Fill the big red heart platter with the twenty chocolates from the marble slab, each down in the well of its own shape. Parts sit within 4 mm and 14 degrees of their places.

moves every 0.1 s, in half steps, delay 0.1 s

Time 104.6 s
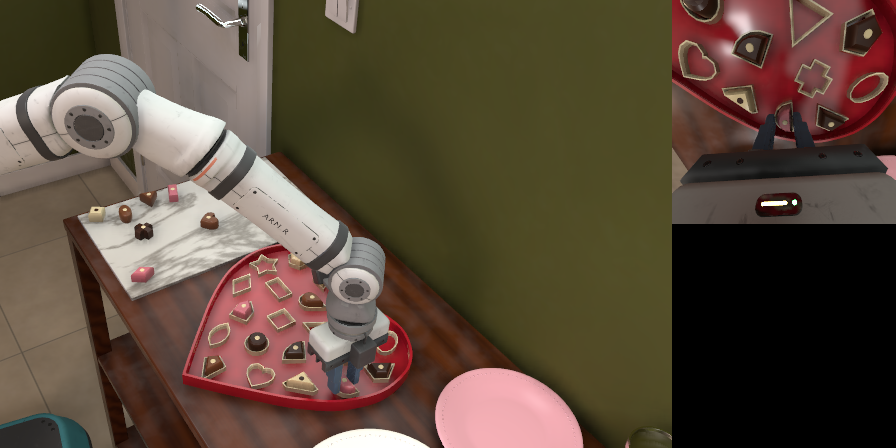C539 R519714422500600500582501558029e441605431

R489452510501504498500
R474458523500508500500
R451468544500516500500
R429478562502524501500
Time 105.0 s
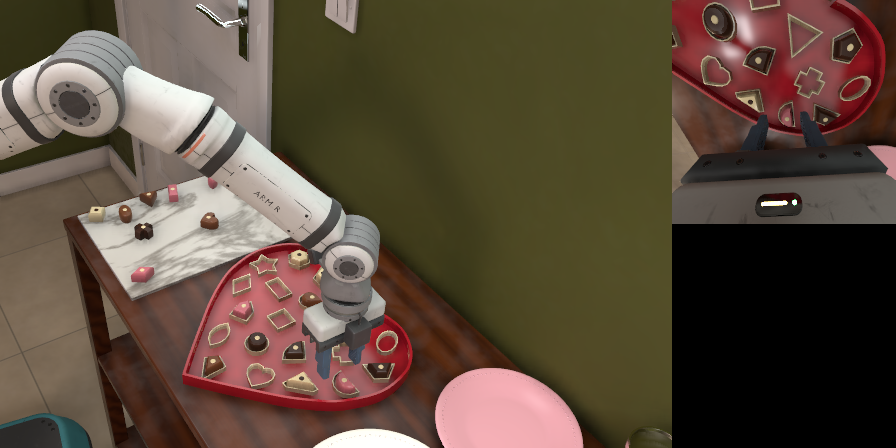C539 R515706425500600500584500555046e438598432

R411488578502530501500
R402496587500534500500
R398500592500536500500
R399500590502536501500
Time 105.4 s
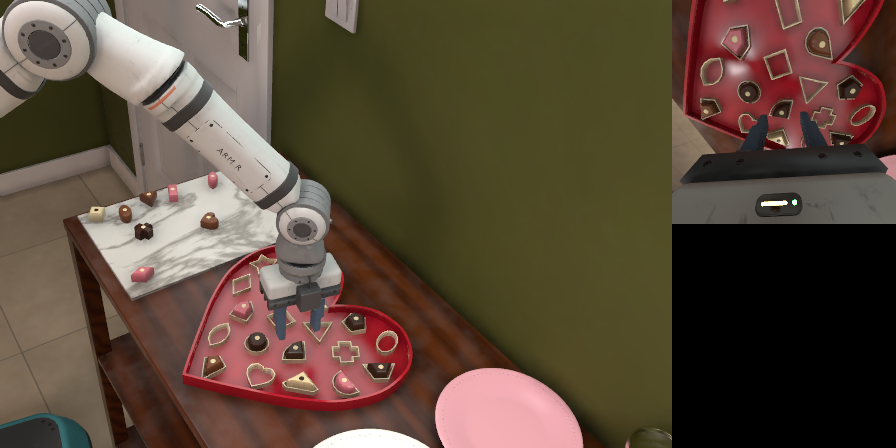C539 R500704438500600500592500538046e429585439

R400498588502536501500
R399500590501534503500
R398500592501534503500
R397500589502536501500
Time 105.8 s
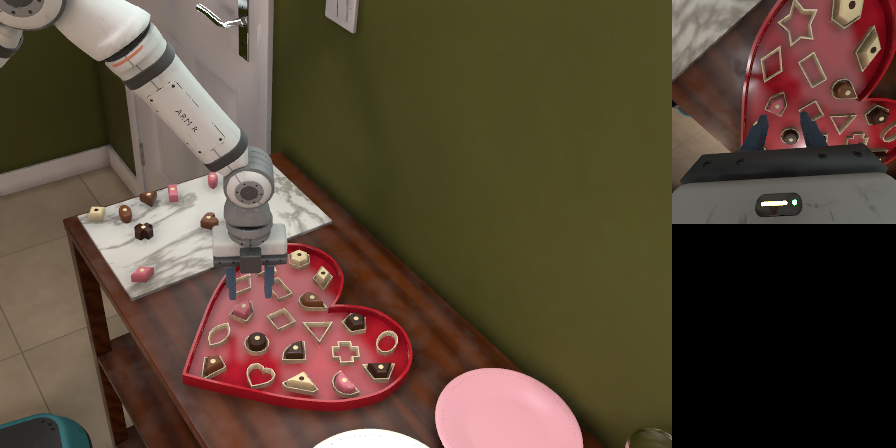C539 R477704458500600500599500512046e419575449

R397500589502536501500
R398498592502536501500
R400498593502534501500
R399500590502534501500
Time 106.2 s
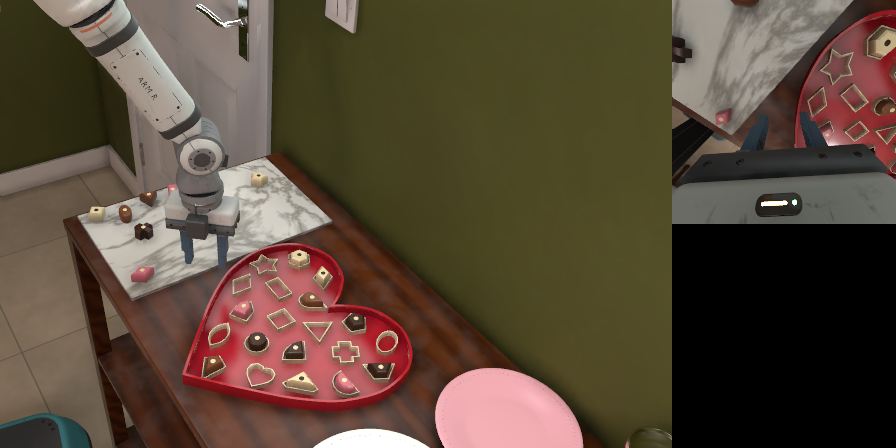C539 R457704476500600500599500486046e408569458

R399500590501536503500
R400502588501536503500
R408508585502532501500
R417518574502528501500
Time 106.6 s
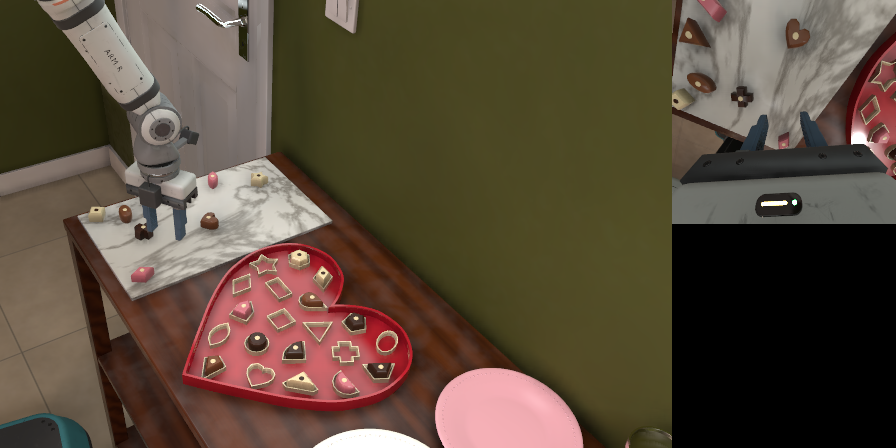C539 R437704494500600500593500463046e398565468

R441522556502520501500
R464522536501514503500
R484512517
hold
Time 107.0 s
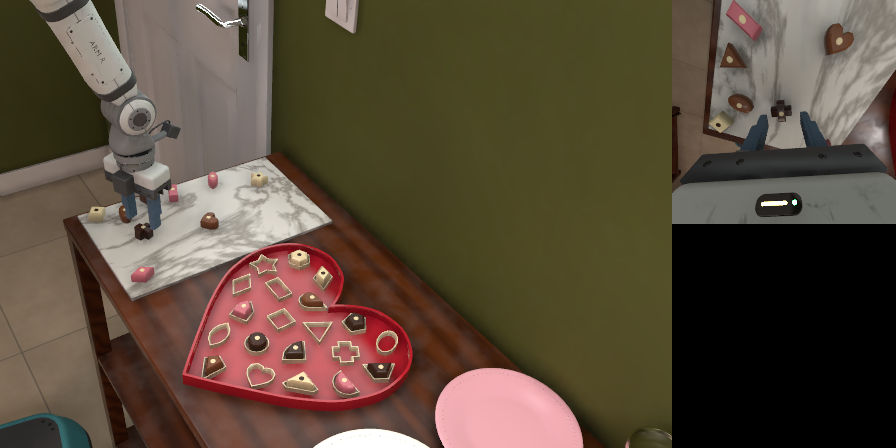C539 R426708503500600500587500451046e394566476

hold
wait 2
R500500500
hold
hold
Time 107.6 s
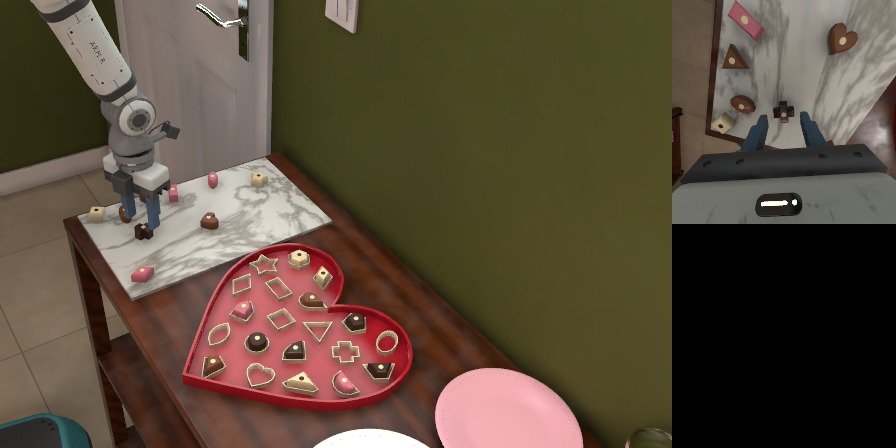C539 R425708504499600500587501451046e394566477

R500514500
R500526500
R502532501
R502524501
R500514500
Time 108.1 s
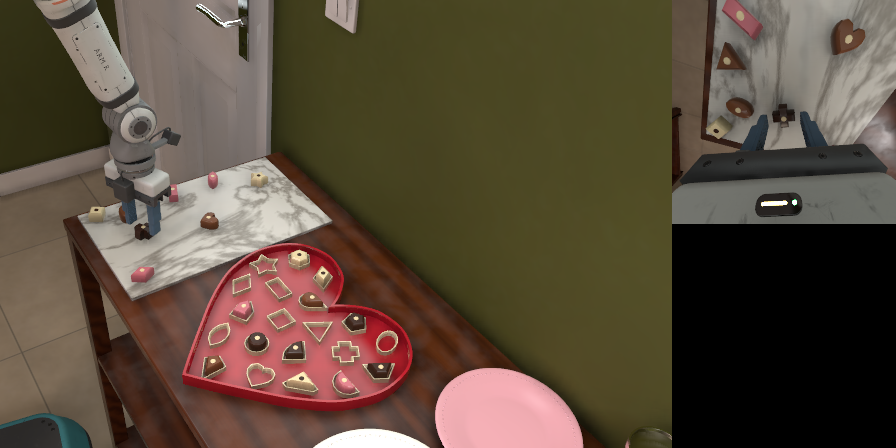C539 R426712504499600500587501451046e397568479

hold
hold
hold
R500500500501500498485
hold
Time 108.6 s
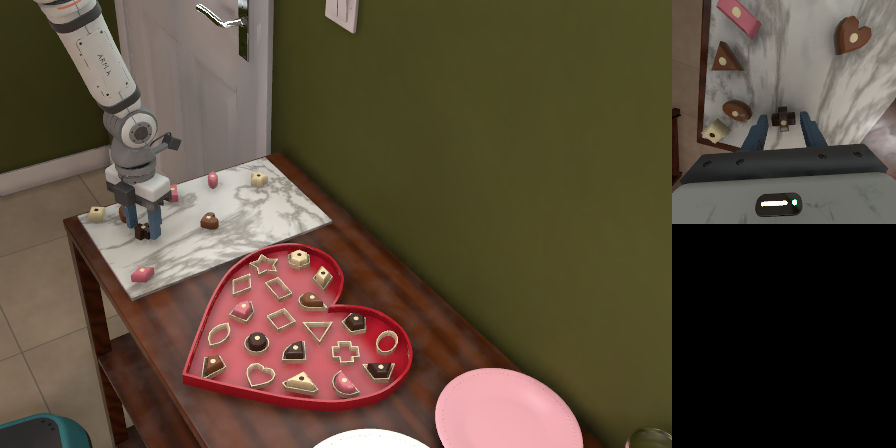C539 R426714504499600500587501451046e398570480

hold
hold
hold
hold
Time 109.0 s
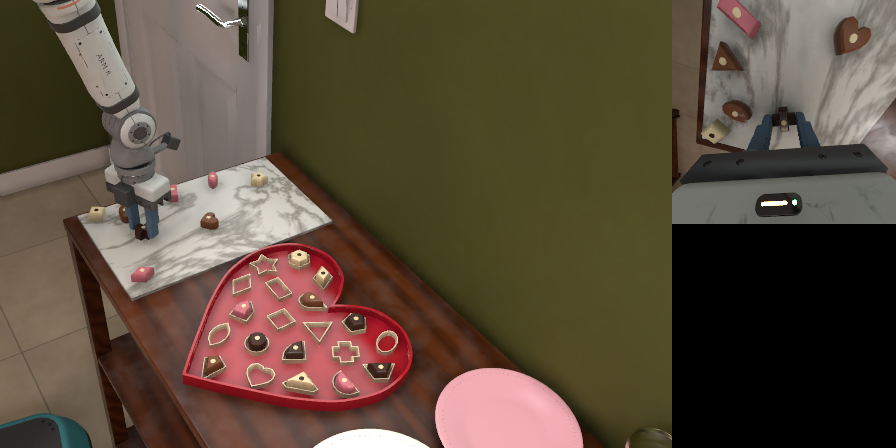C539 R426714504500600501587500451033e398569480

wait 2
R500482500
R501464498
R511454490500504500500
R528458478497508501500
R558468461497516501500
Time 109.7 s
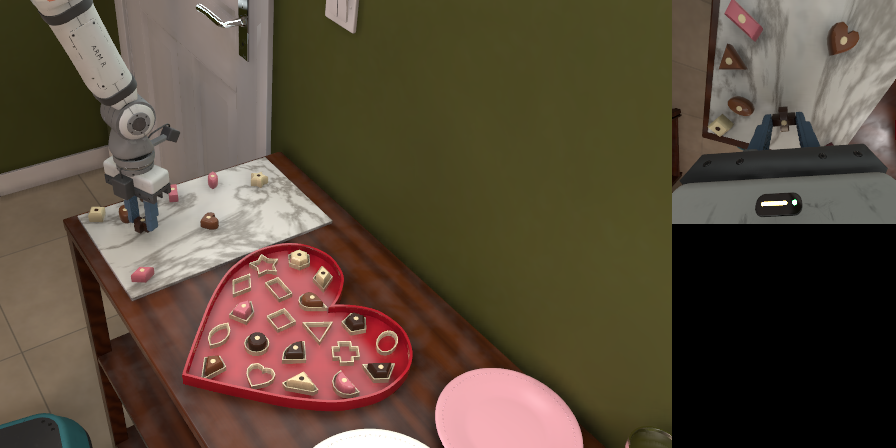C539 R426709503500600501587500450033e395566476

R582478446500524500500
R601490430500530500500
R611496421500532500500
R617500419498532499500
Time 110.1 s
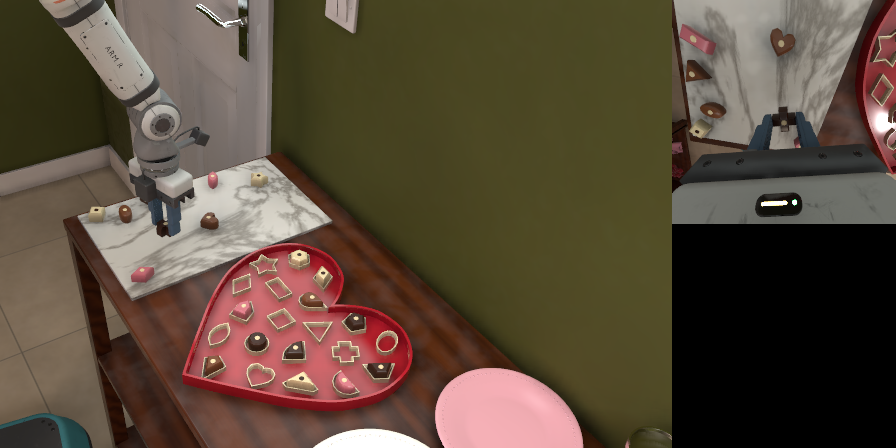C539 R441704493500600500578500438033e399566468

R617500418498534499500
R617500419498534499500
R617500419501534498500
R615500419499534497500
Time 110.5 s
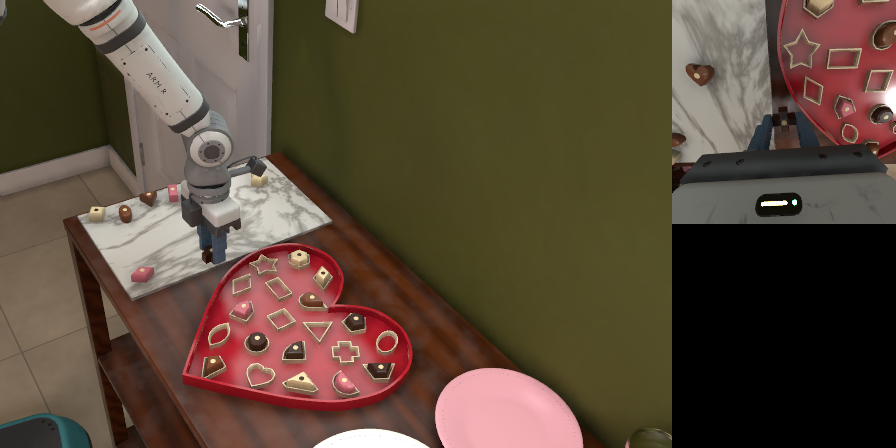C539 R464704477499600500562500421033e411571460

R615500419498534499500
R617500419498534499500
R617500419500534500500
R617500419499534497500
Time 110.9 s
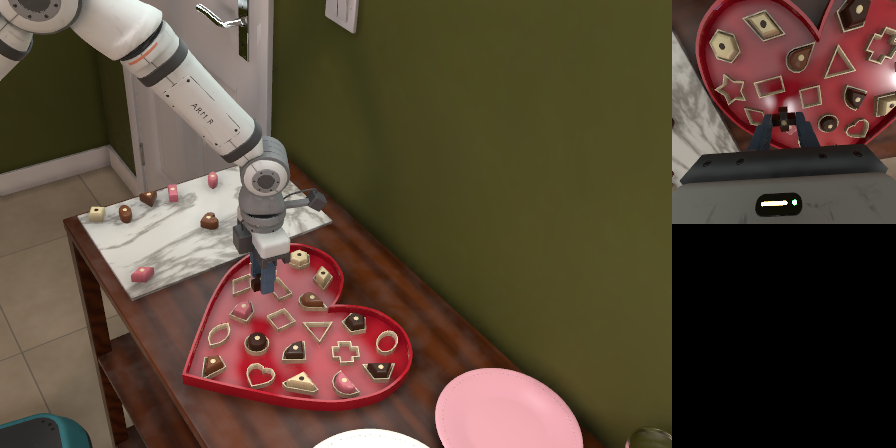C539 R487704461499600500542500409033e422579451

R614502420499532497500
R607512426499530497500
R594522435500528500500
R567524454500520500500
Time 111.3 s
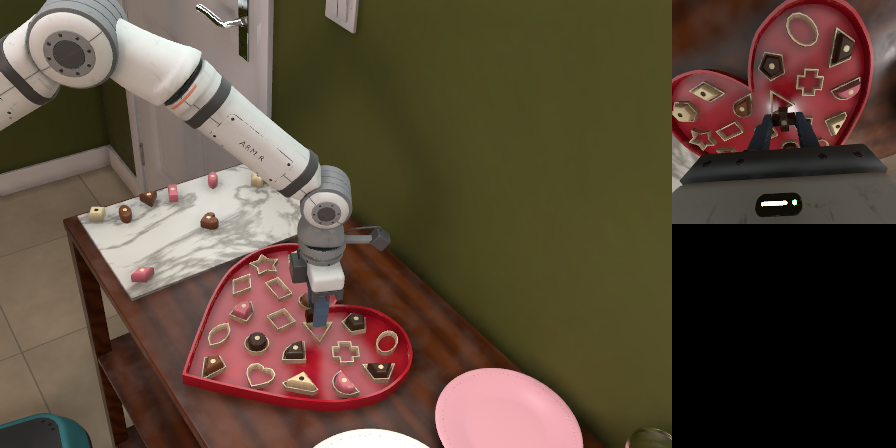C539 R510704446500600500520500402033e434592443

R542520471498512499500
R519512487499506497500
hold
hold
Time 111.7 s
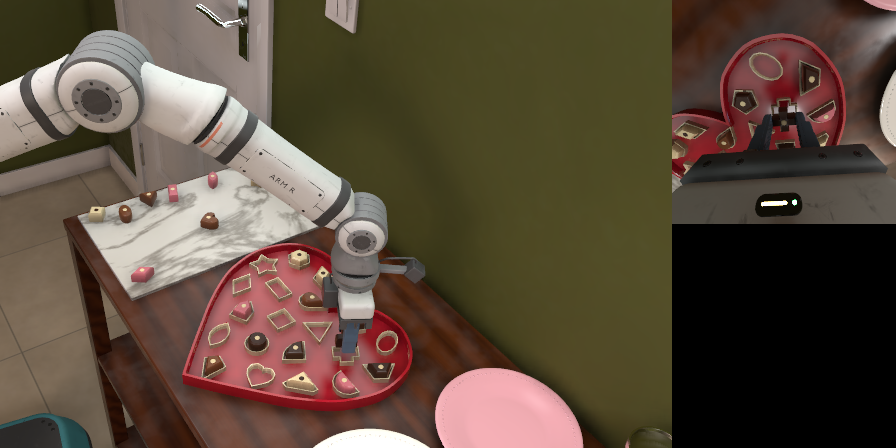C539 R520709439500600500510500401033e440602440

hold
hold
hold
R500512500
R500522500
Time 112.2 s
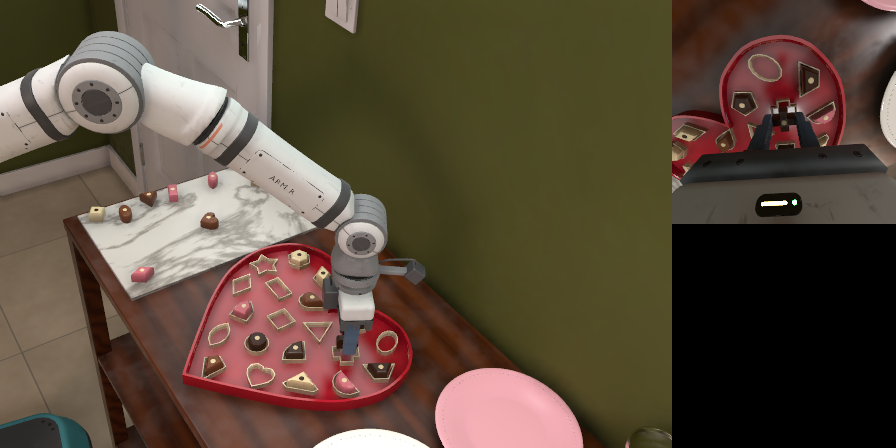C539 R520709439500600500510500400033e440602440

R500528500
R500524500
hold
R500506500
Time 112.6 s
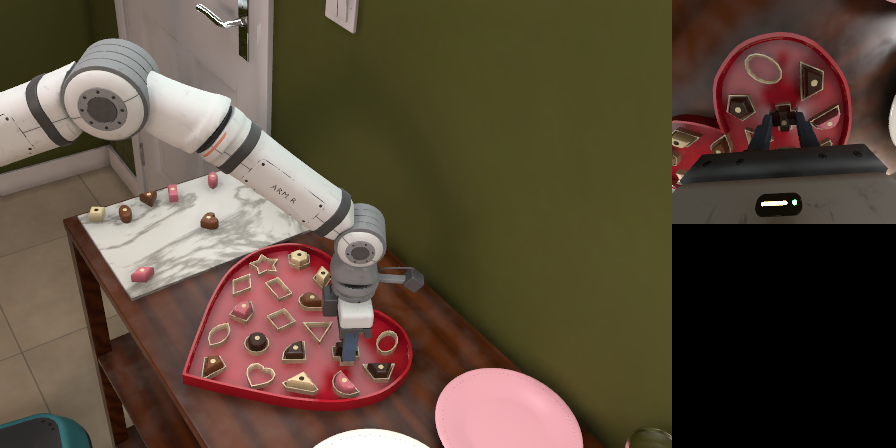C539 R520713439500600500510500400033e442604440

hold
hold
R500498500500500500508
hold
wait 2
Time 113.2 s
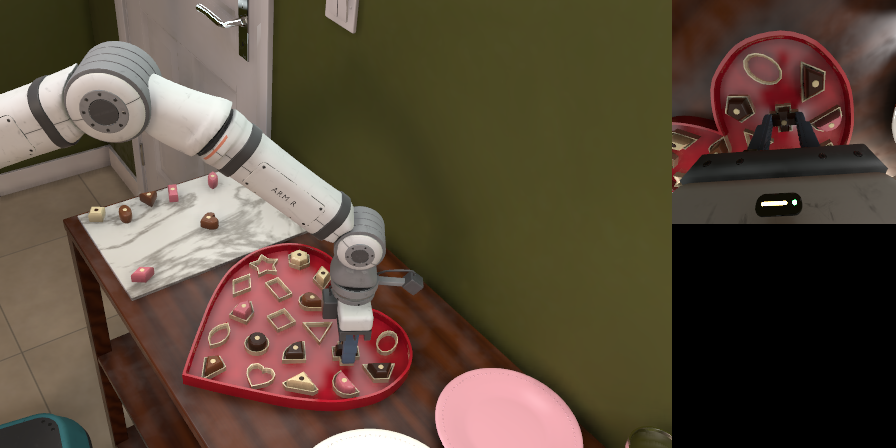C539 R520714439500600500510500400033e442605440

hold
hold
hold
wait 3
R500482500500500500503
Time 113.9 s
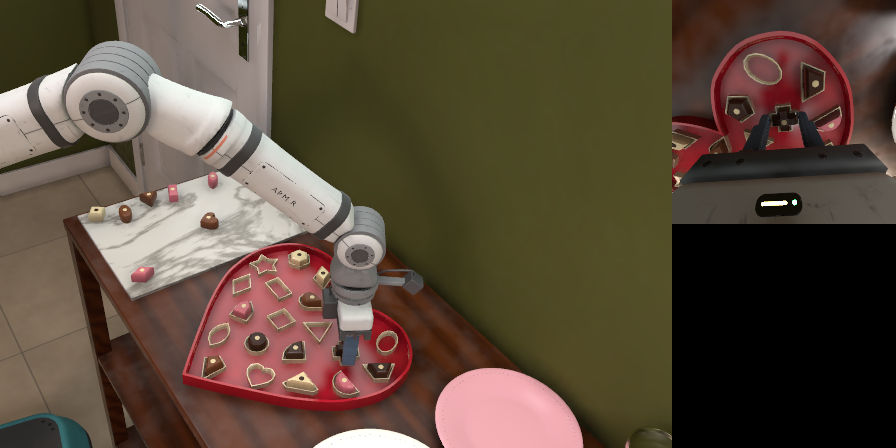C539 R520714439500600500510500400041e442605440

R497466501
R488454512
R474458528500504500500
R456466552500508500500
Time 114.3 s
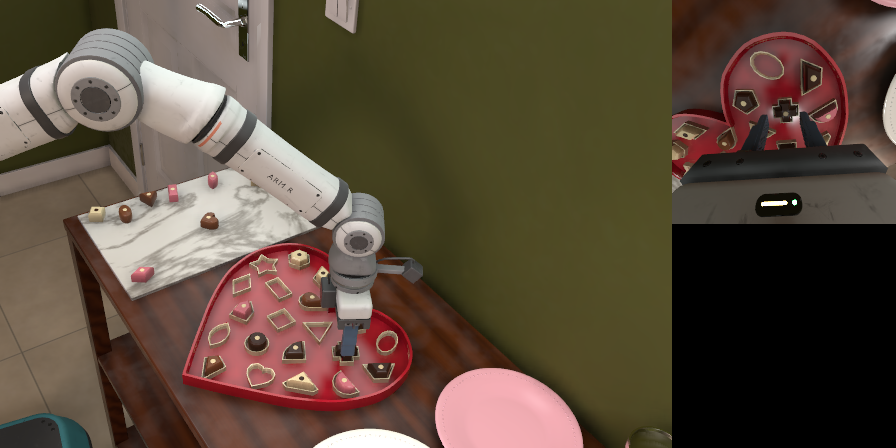C539 R519708440500600500510500400044e440601440

R436478576500512500500
R419490595500516500500
R411496602502518501500
R407500605502518501500
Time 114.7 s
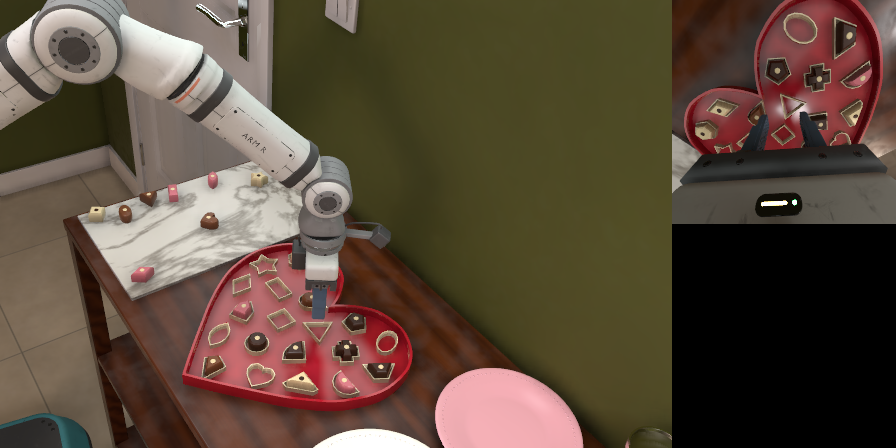C539 R505704456501600500500500400044e433590447

R408500608502518501500
R408500609499518502500
R408500608501518503500
R407500607502518501500
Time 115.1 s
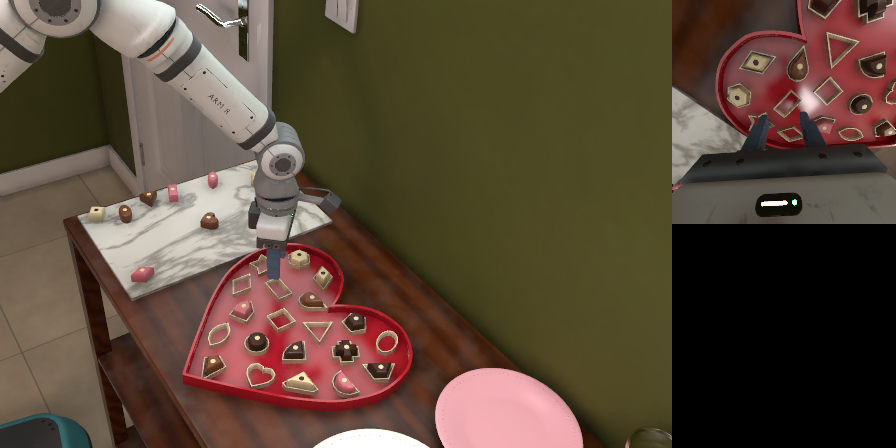C539 R487704477500600499488499401044e423581458

R407500607502518501500
R407498607502518501500
R409502606502518501500
R415510597502516501500
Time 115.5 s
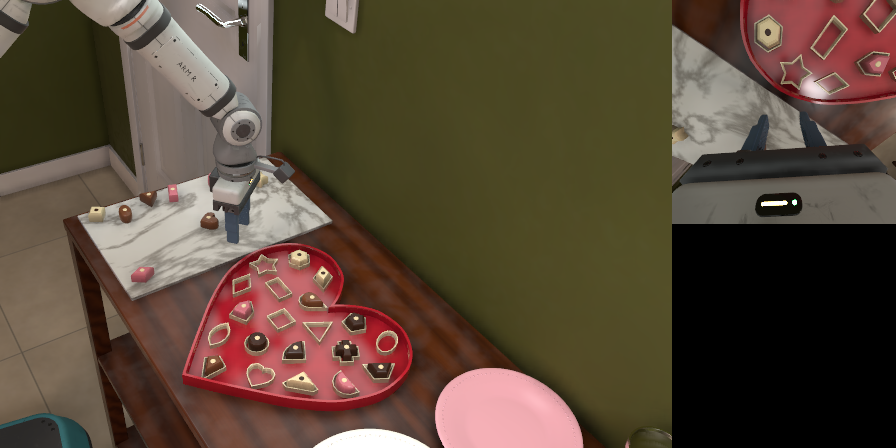C539 R470704495500600500477500403044e414576469

R425518586500514500500
R446522563502510501500
R465520541502506501500
R485512517502504501500
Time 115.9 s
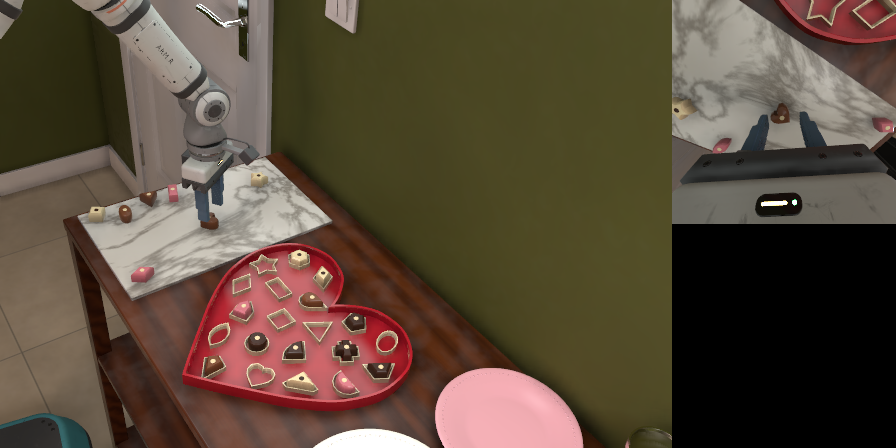C539 R455707514500600500467500406044e407575479

R495504506
R500500500
hold
hold
R500512500
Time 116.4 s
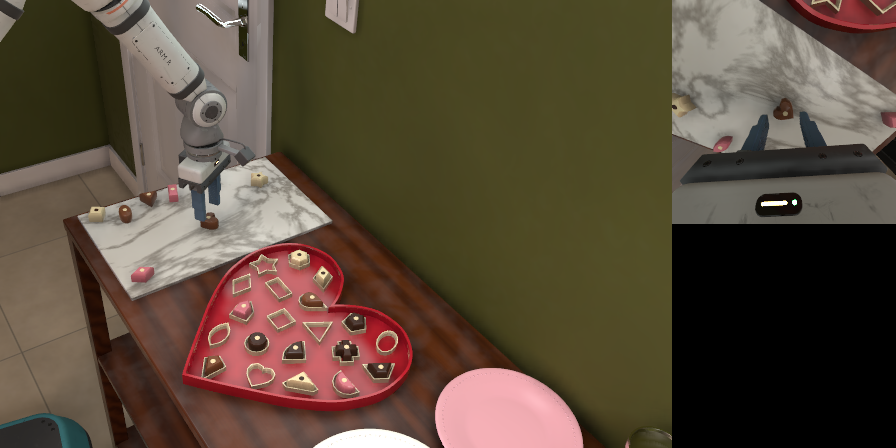C539 R454709515500600500465500406044e407576481

R500524500500502500500
R502530501
R502524501
hold
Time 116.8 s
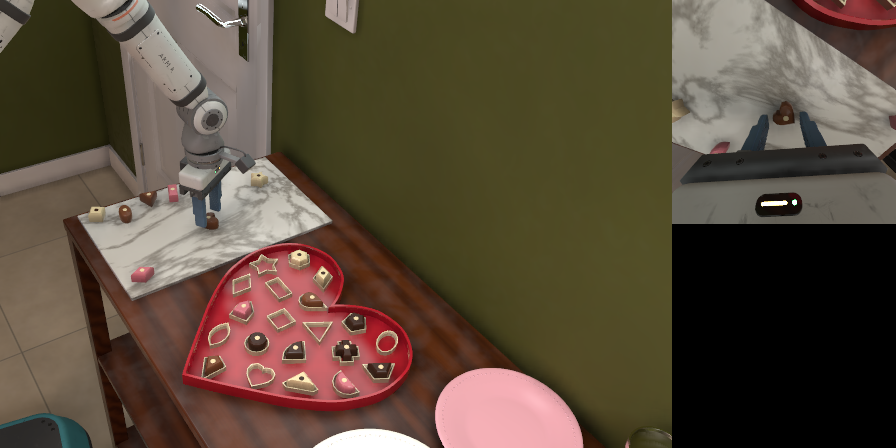C539 R454713515500600500464500407044e409578482

R500504500
hold
hold
R500500500500500500485
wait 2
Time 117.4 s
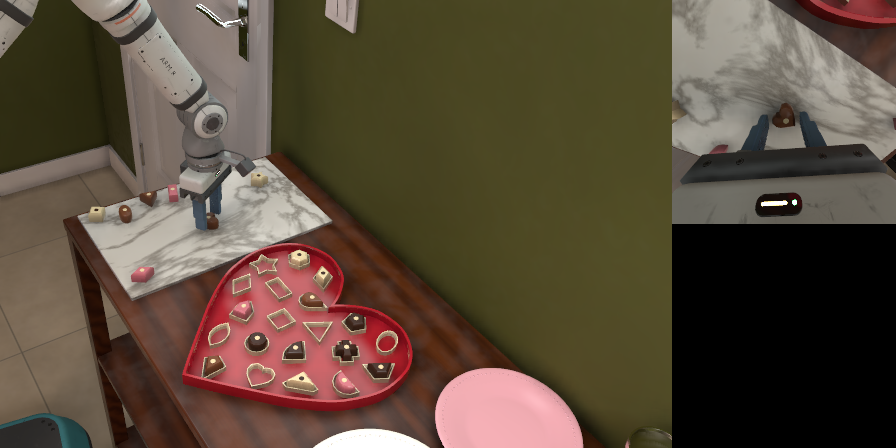C539 R454714515500600500464500407044e410579483

hold
hold
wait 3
R498482499
R499464497
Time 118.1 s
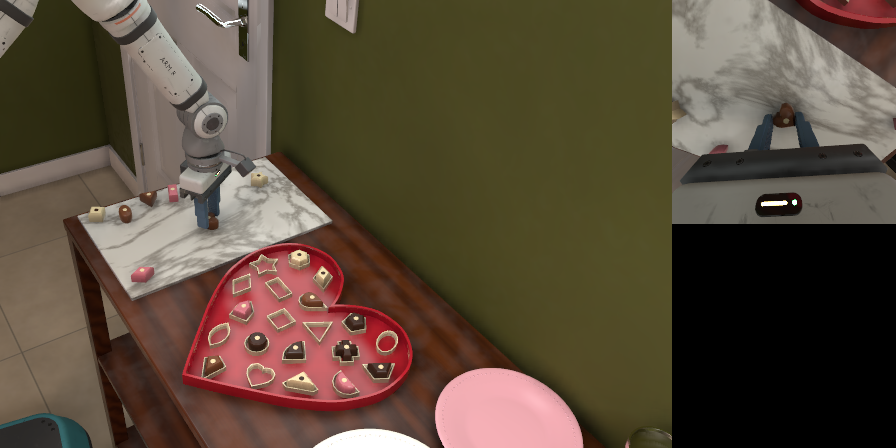C539 R454714515500600500464500407032e410580483

R504452486500496500500
R511458467499492502500
R524468438499488502500
R532480411500482500500
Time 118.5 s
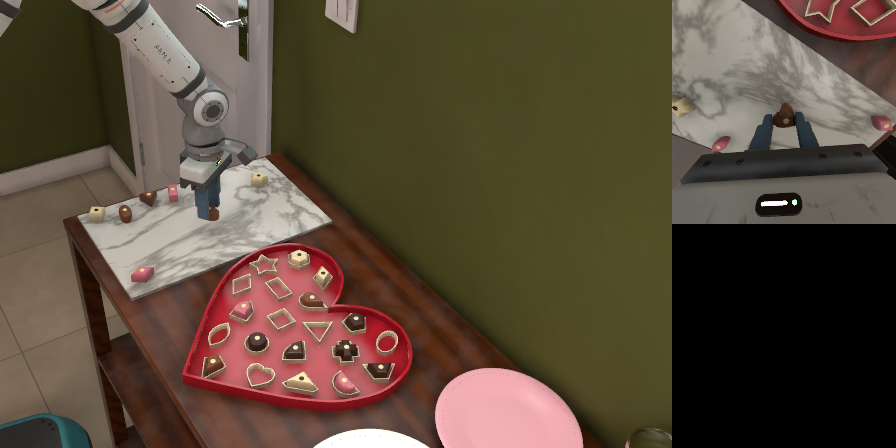C539 R455706511500600500468500405032e407575479

R538488390500478500500
R541496378498474499500
R545498373498474499500
R545500373498474499500
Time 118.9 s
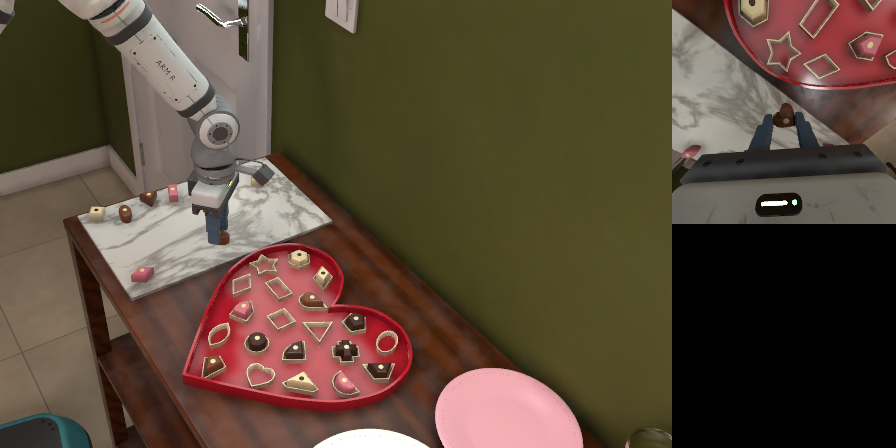C539 R463704489500600500483500401032e410572467

R543500372500474500500
R543500372498472499500
R543500372498472499500
R544500375497474501500
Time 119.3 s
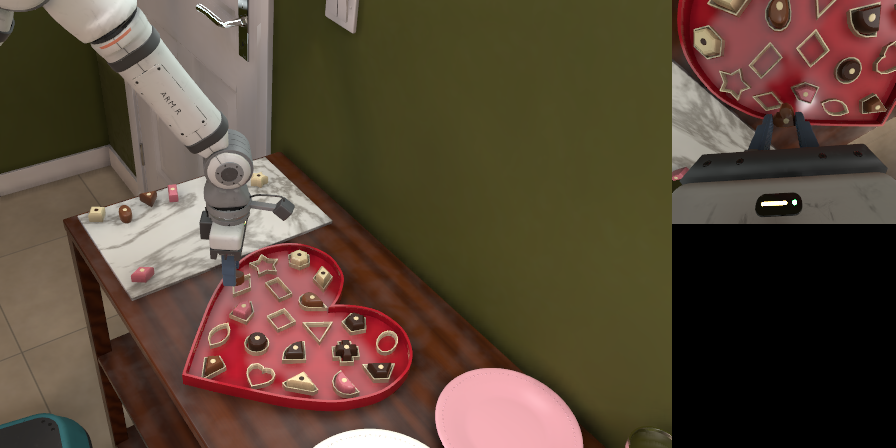C539 R471704467500600501499501400032e414572454

R545500373497474501500
R544502375498474499500
R540512384498476499500
R536520398498480499500
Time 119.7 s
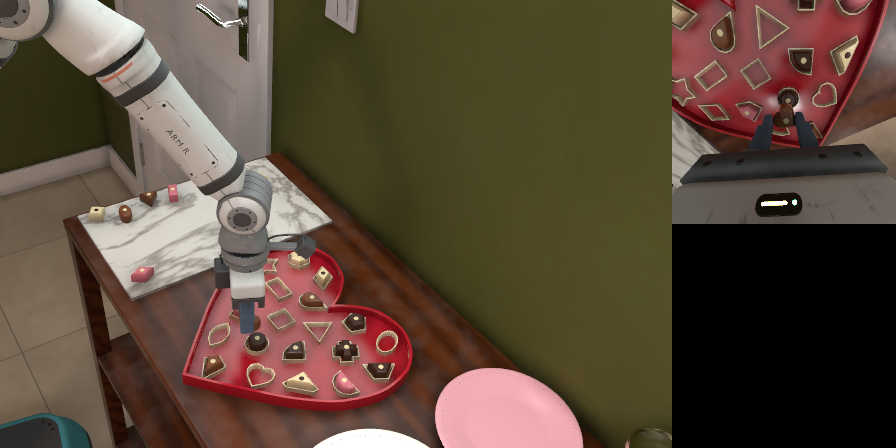C539 R481704439500600501520501402032e419575441

R525524426498484499500
R517520453498490499500
R507512479
hold
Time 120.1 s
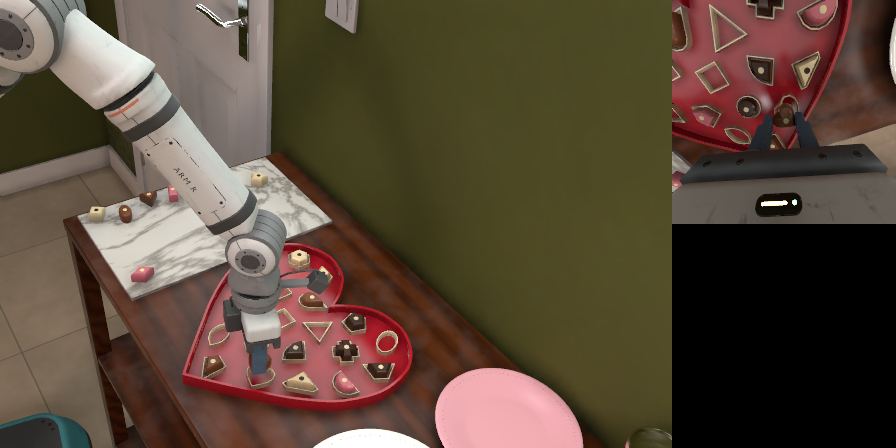C539 R485708425500600500529500404032e424580433

hold
hold
hold
hold
R500512500
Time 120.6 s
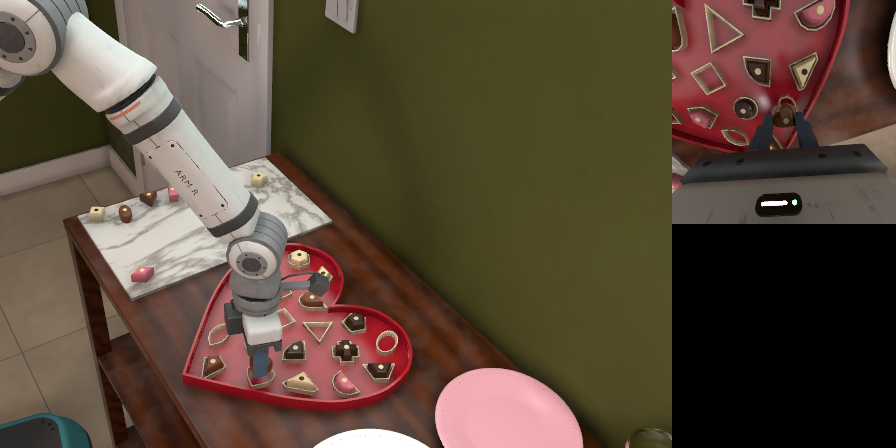C539 R486709425500600500529500404032e424580432

R500524500
R500530500
R500522500
R498512499
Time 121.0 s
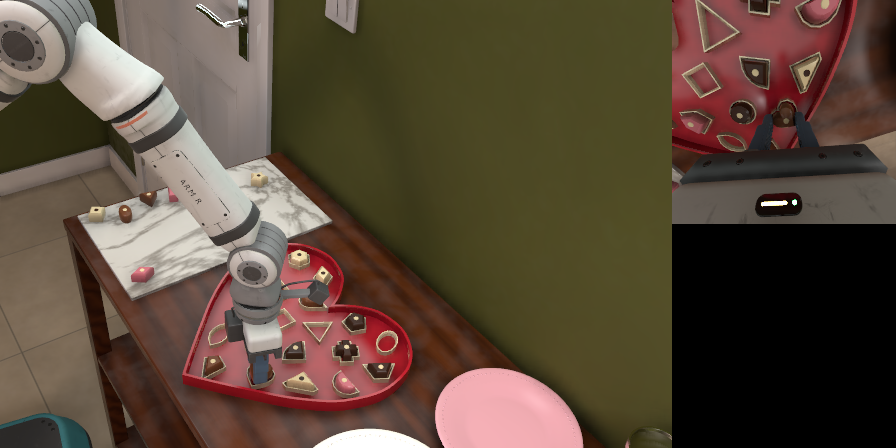C539 R486713425500600500529500404032e426582432

hold
R500500500
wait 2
R500500500502498501507
hold
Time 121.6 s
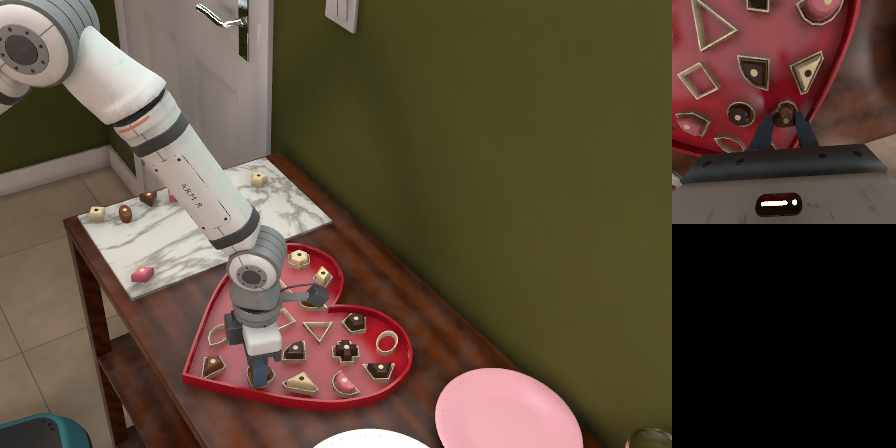C539 R486714425500600500529500404032e427583432

R500500500500500500500
hold
hold
hold
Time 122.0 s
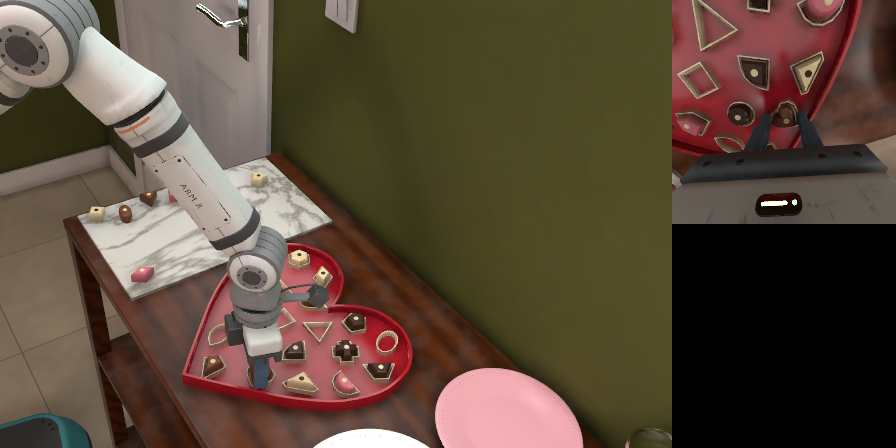C539 R486714425500600500530500405039e427584432

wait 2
R498482499
R497464501
R489454510500502500500
R473458525500504500500
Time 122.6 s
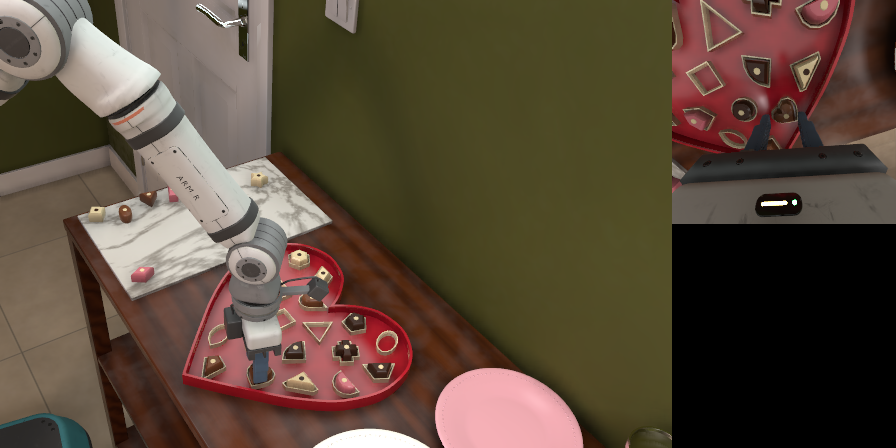C539 R485710425500600500530500405039e425582432

R450468547500506500500
R427478568500510500500
R410490584500512500500
R402496593502512501500
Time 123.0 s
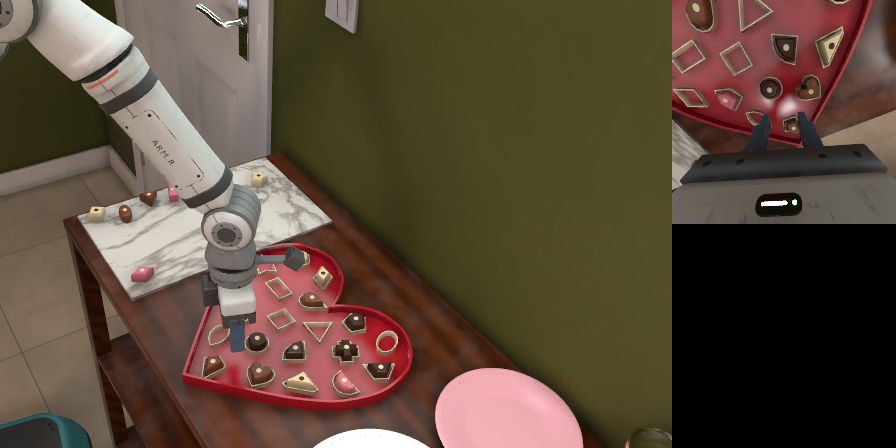C539 R474704436500600500524500403039e417574437

R397500598502512501500
R396500597502514501500
R396500597502514501500
R398502596502514501500
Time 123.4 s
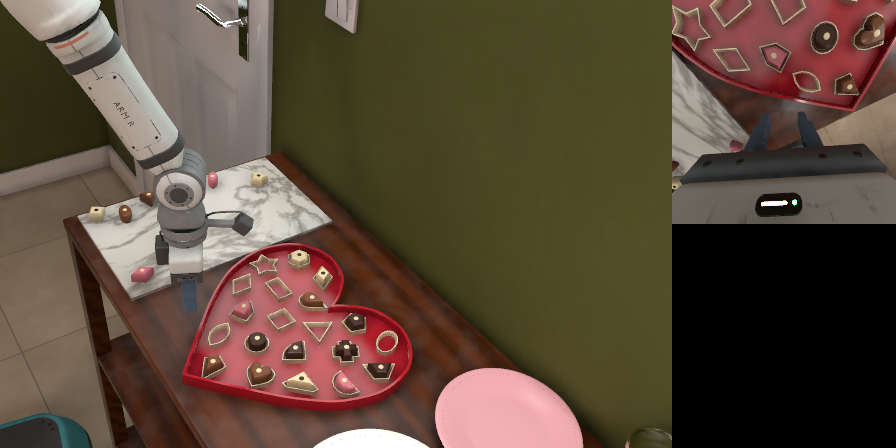C539 R454704455500600500515500401039e407566447

R405510591502512501500
R417518580502512501500
R438522557
R461520537502506501500
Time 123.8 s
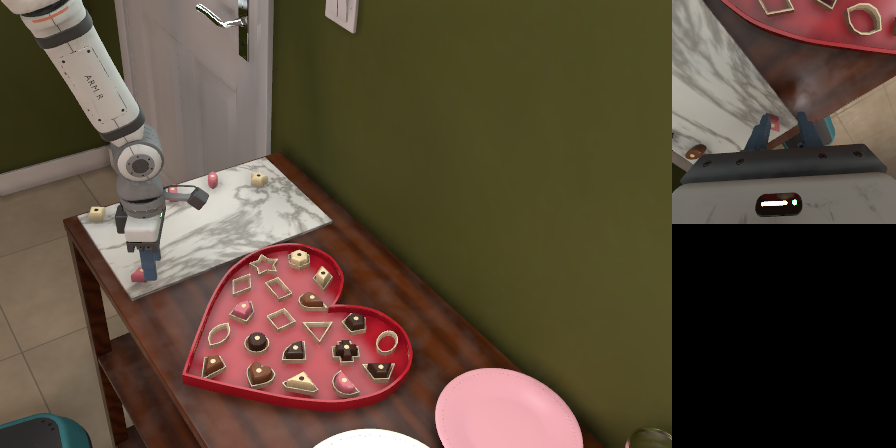C539 R435706472500600500507500400039e399563457

R483514518
hold
hold
hold
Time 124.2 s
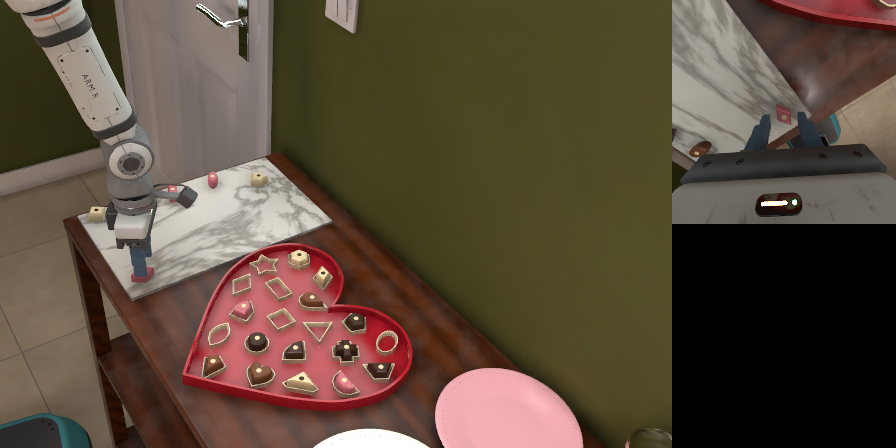C539 R432708475500600500505500400039e399564461

hold
R500512500500500500495
R500524500500502500500
R500530500
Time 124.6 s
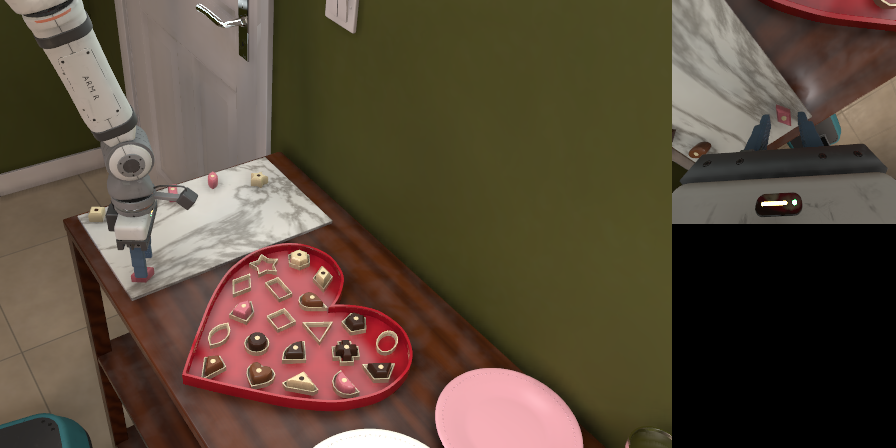C539 R432710475500600501505500400038e400564461

R500524500
R498514499
hold
hold
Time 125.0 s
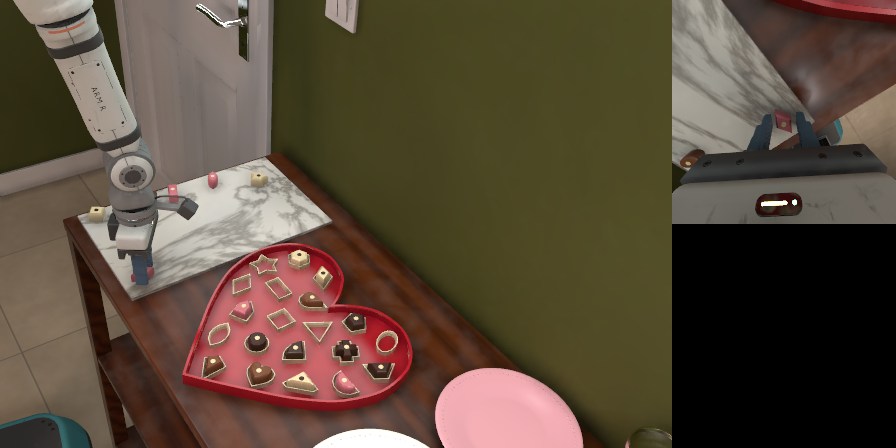C539 R432714475500600500504500400034e404567463

hold
R500498500500500500485
hold
hold
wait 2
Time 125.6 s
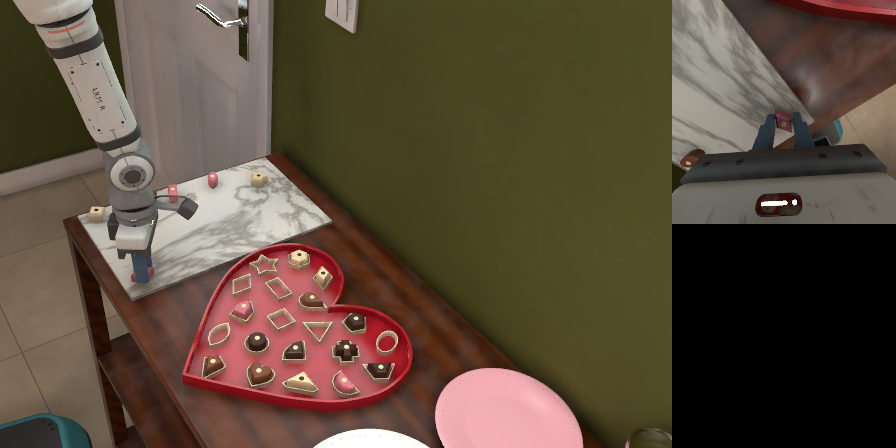C539 R432714475500600500504500400022e404567463

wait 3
R500482500
R503466499
R516454499498494499500
R534458498498488499500
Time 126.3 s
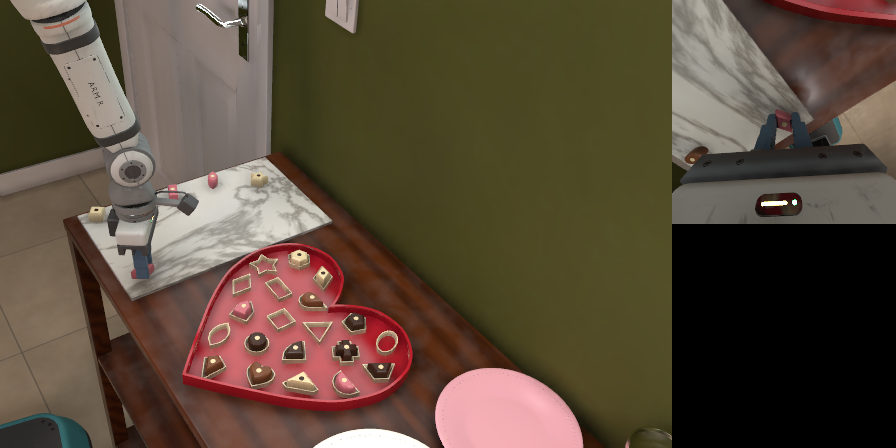C539 R432711475500600500504500400021e401565462

R567468498499476502500
R597480496499466502500
R621492496500458500500
R630498496500454500500
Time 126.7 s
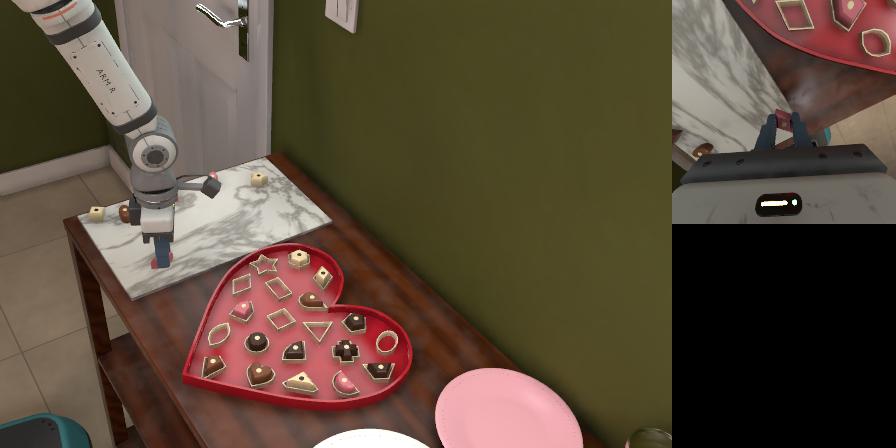C539 R444704474500600500519500402021e401564459

R623510495500456500500
R610520496498460499500
R579524497499472497500
R549520498499482497500
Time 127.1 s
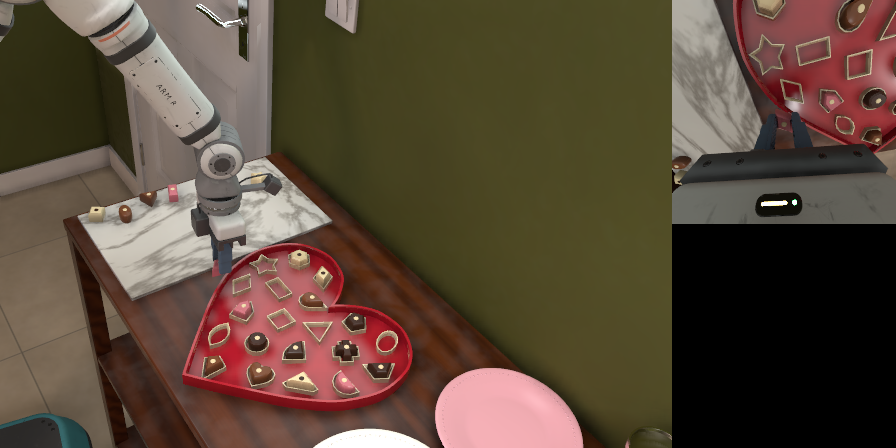C539 R469706474499600500548500412021e414573458

R522512499501492498500
hold
hold
hold
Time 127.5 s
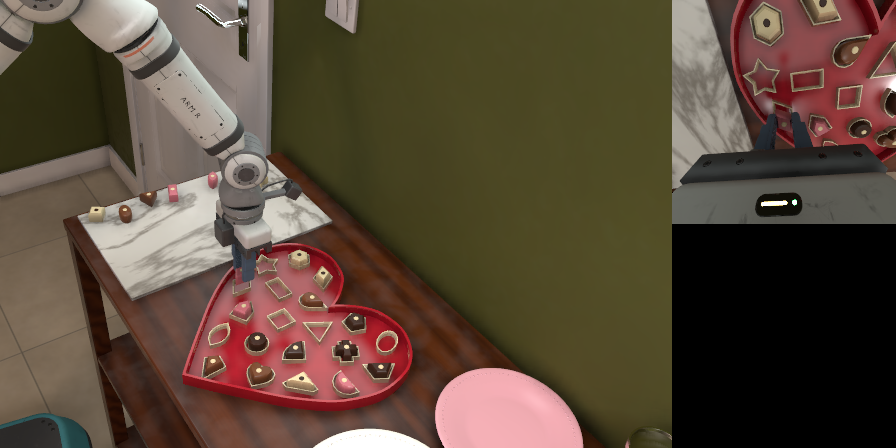C539 R475709474500600500555500416021e419577459

hold
hold
R500510500
R500522500
R500528500
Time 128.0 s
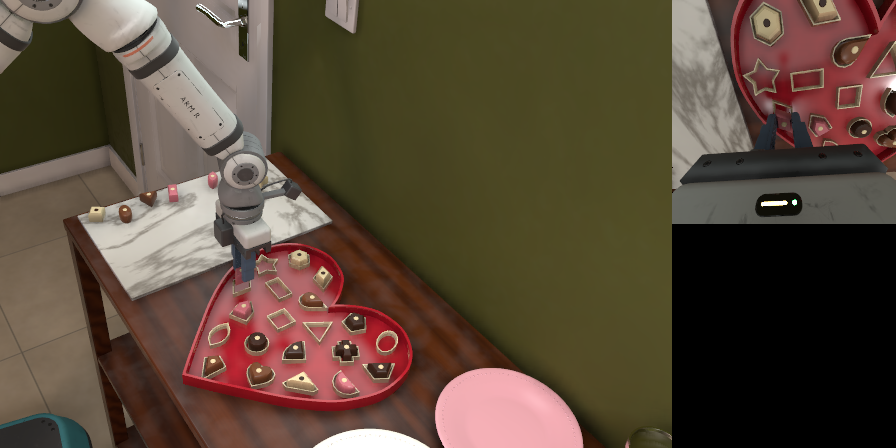C539 R475709474500600500555500416021e419577459

R500524500
R500514500
hold
hold
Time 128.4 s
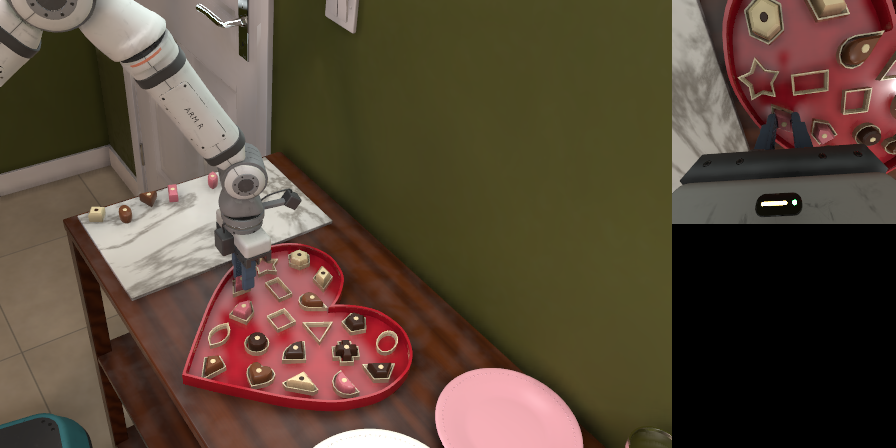C539 R475714474500600500555500416021e422580459

hold
R498498499500500500506
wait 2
R500500500
hold
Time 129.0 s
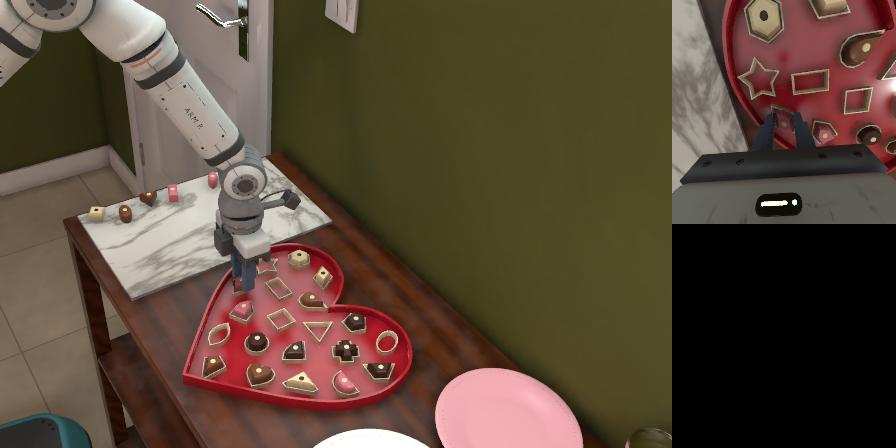C539 R475714474500600500555500416027e422580459

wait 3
R500482500
R499466502500498500500
R491454514500492500500
R479458530500482500500
